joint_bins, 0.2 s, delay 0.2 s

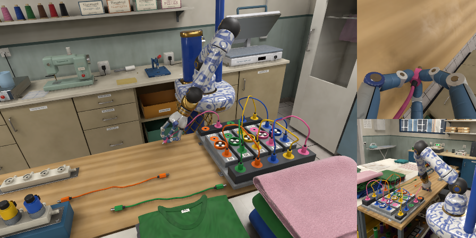R joints -9 47 -44 121 -16 8 144, 402 -325 40, 0 -58 -82, -87 -41 29, 9, tips 0 -13 143, 11 7 142, -10 7 142. Torso joints 584. Base. Camera 1238 -463 612, -85 20 -48, 27 96 -7

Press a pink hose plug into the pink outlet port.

127 126 127 129 128 130 127 42 128 128 128 128 128 128 128 128 128 128 128 128 128
